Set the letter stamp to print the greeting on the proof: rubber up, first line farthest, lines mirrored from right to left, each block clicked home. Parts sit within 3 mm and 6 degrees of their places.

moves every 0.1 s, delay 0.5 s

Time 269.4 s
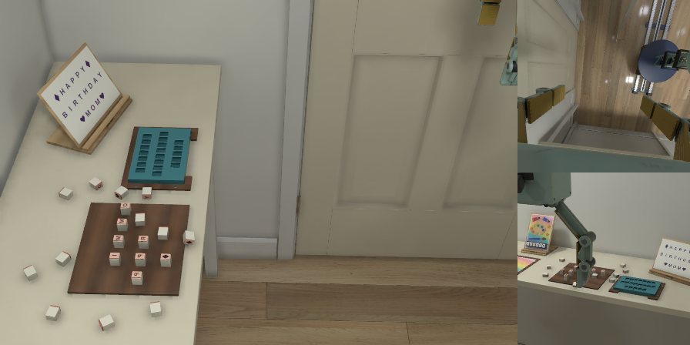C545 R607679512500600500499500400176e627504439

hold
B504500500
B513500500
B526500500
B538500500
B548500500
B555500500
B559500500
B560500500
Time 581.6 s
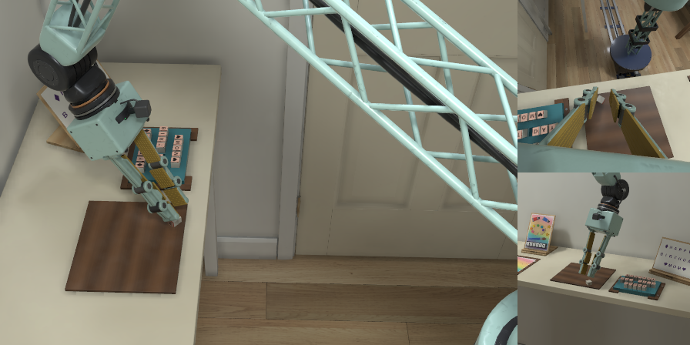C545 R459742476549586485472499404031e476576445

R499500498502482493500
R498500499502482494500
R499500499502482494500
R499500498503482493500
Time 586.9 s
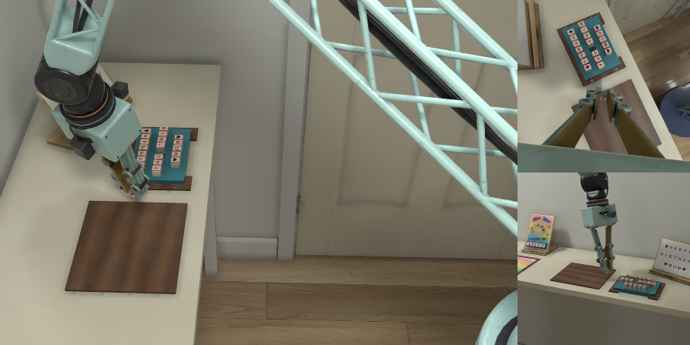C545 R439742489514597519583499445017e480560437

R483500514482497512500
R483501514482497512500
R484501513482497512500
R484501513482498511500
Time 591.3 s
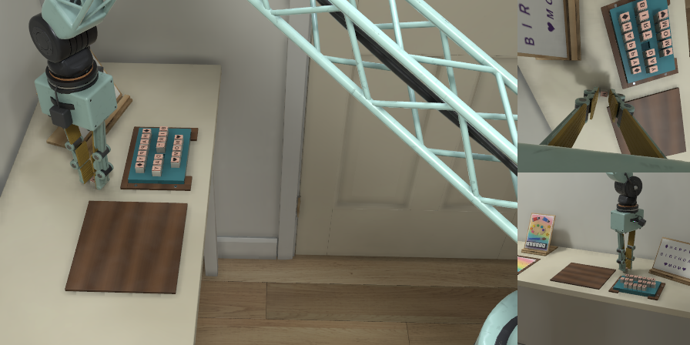C545 R417749503500600499590500456027e480578451

R500499500
R500494500
R501487501
R504478503500498500500
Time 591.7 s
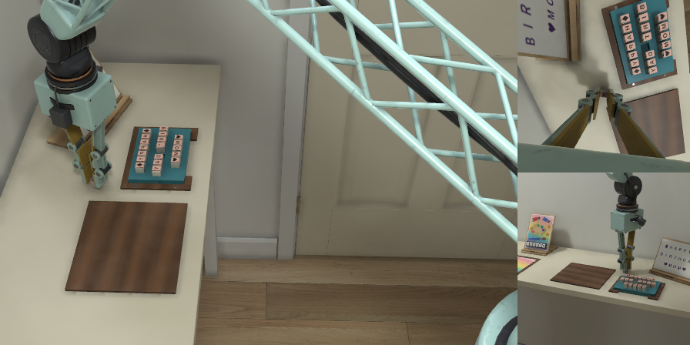C545 R417749503500600500590500457018e480578451

R509474506499496500500
R523482514499491500500
R536494522499486500500
R542500526499484500500
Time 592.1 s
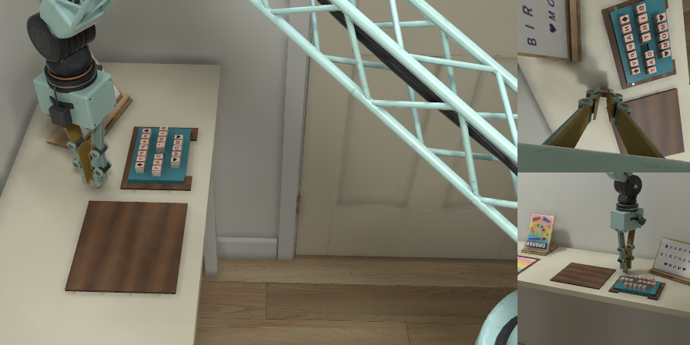C545 R417747503500600500590500457017e480578451

R543500527499484499500
R542499527500483499500
R539501525501484499500
R528502518501489499500
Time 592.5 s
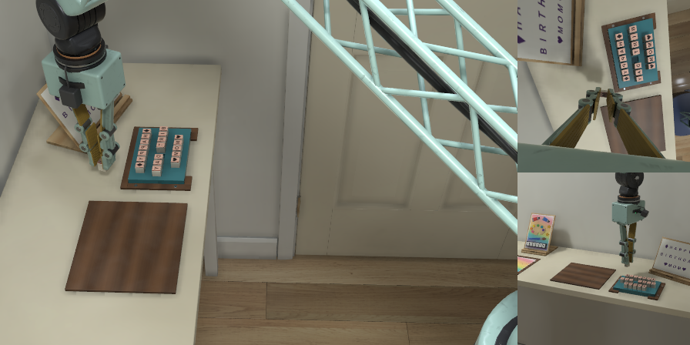C545 R426739509500600500595501469017e487569453

R516504509501494499500
R506507503
R501509501
R499509501500500499500
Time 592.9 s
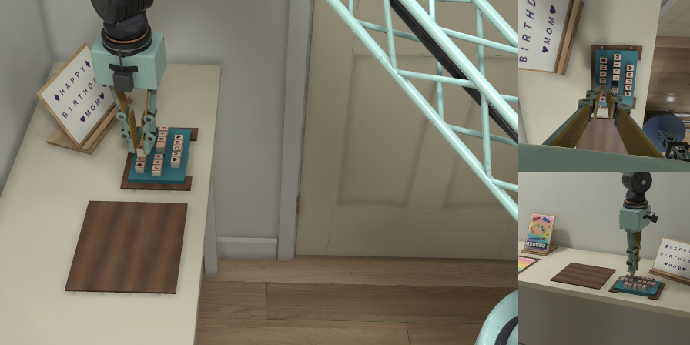C545 R442739519499600499600501491017e496567460

R499507500
R500504500
hold
hold
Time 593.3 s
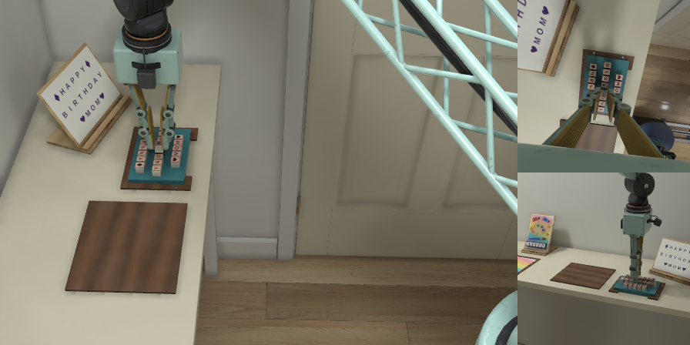C545 R449741522499600500600501499017e500567464

hold
R500503500
R500504500500501500500
R499504501
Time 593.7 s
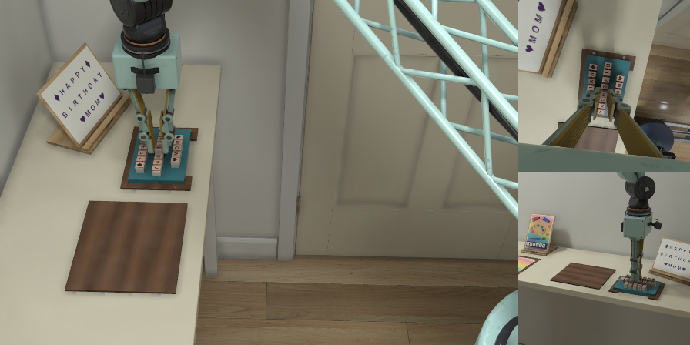C545 R448744522500600500600500499017e499569465

R499503501
R500502500
R501502498
R501502499
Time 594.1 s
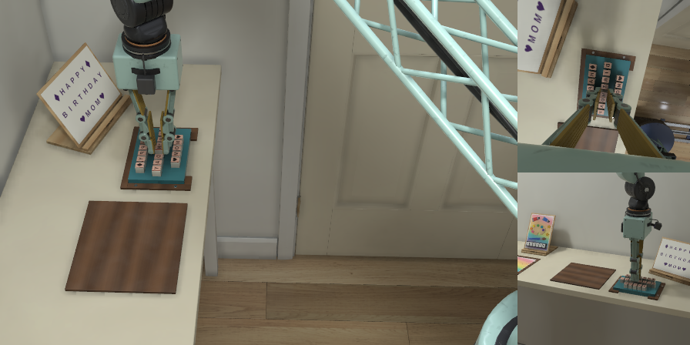C545 R449744522500600500600500499017e499569465

R502502500
R501502501
R500502500500500500510
R500502500500500500507
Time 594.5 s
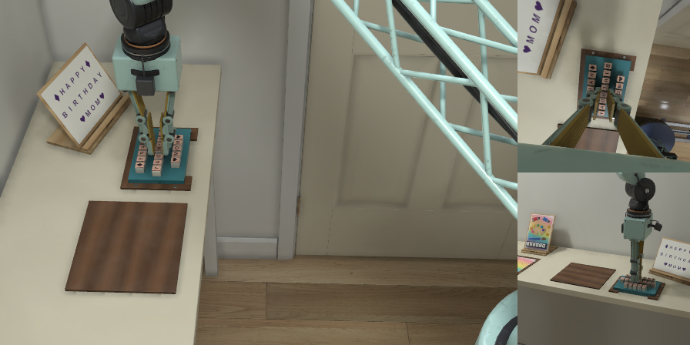C545 R448745523500600500600500498017e499570465

hold
hold
hold
R500494500
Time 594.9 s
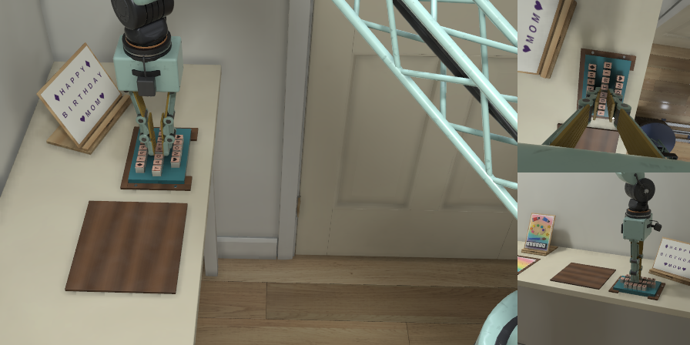C545 R449745522500600500600500498017e499570466

R500490500500500500488
R500490500
R499496500
R499499500
